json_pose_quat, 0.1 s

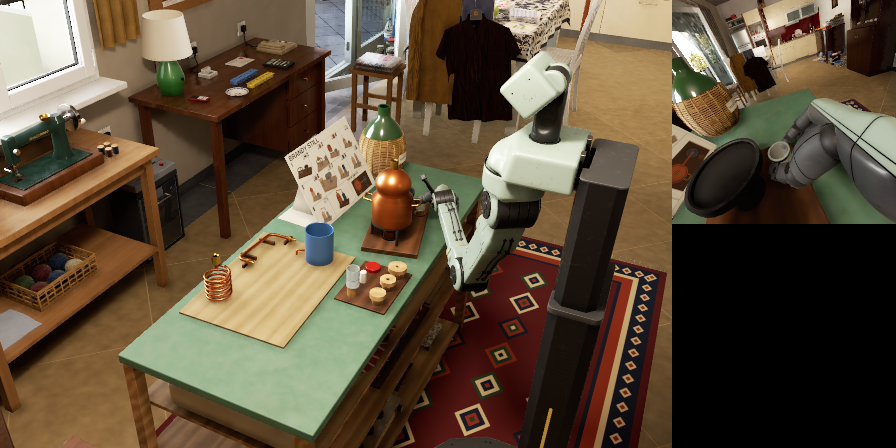R 498 -650 79, 73 -30 -62, -38 -92 0, 18, tips 21 29 149, 20 79 151, 8 54 76, -14 52 68. Base. Camera -153 1449 1314, 37 -77 -52, -90 -44 1
{"arm": {"position": [0.498, -0.650, 0.079], "rotation": [0.086, 0.882, -0.176, 0.429], "gripper": 0.018, "thumb": [0.021, 0.029, 0.149], "index": [0.020, 0.079, 0.151], "middle": [0.008, 0.054, 0.076], "ring": [-0.014, 0.052, 0.068]}, "base": [0.000, 0.000, 0.000]}

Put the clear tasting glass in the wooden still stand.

{"arm": {"position": [0.497, -0.649, 0.074], "gripper": 0.003, "thumb": [0.022, 0.041, 0.147], "index": [0.023, 0.067, 0.148], "middle": [0.008, 0.053, 0.077]}}
